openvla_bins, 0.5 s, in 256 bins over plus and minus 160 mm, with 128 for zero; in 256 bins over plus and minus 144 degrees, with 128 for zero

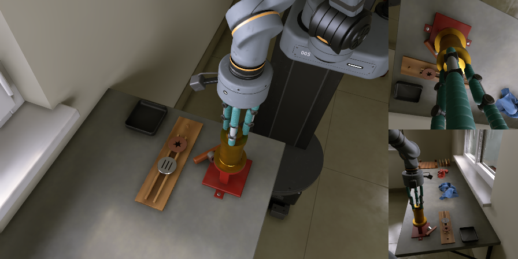R 94 4 774, -1 59 81, 67 60 -44, 36. Base. Camera 826, 1 -59 -81

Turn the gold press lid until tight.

129 127 127 128 122 120 92 128 128 128
